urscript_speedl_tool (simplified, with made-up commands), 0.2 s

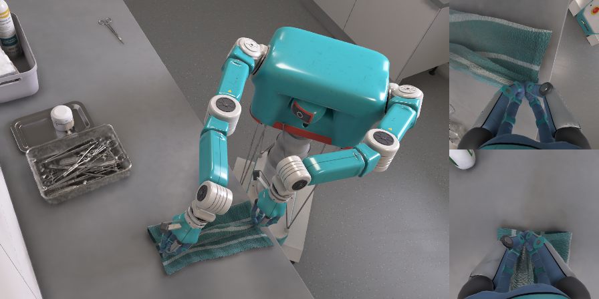R -5 1088 468, -48 83 -28, 14 39 91, 0, tips 0 -3 123, 5 0 126, 0 9 124, -8 0 123. L 241 1081 560, -23 96 -15, 20 20 96, 0, tips 0 8 123, 5 0 125, 0 -6 125, -10 0 123. Camera 2030, 11 80 59, 99 -13 0

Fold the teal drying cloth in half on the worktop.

right: speedl(in_tool([-0.009, -0.007, 0.005, 0.05, 0.04, 0.01]), a=5)
right: rq_move(255)
right: set_thumb([0.000, 0.000, 0.000])
right: set_index([0.000, 0.000, 0.000])
right: set_middle([0.000, 0.000, 0.000])
right: set_ring([0.000, 0.000, 0.000])
left: speedl(in_tool([-0.013, -0.011, 0.011, 0.00, 0.00, 0.00]), a=5)
left: rq_move(255)
left: set_thumb([0.000, 0.000, 0.000])
left: set_index([0.000, 0.000, 0.000])
left: set_middle([0.000, 0.000, 0.000])
left: set_ring([0.000, 0.000, 0.000])
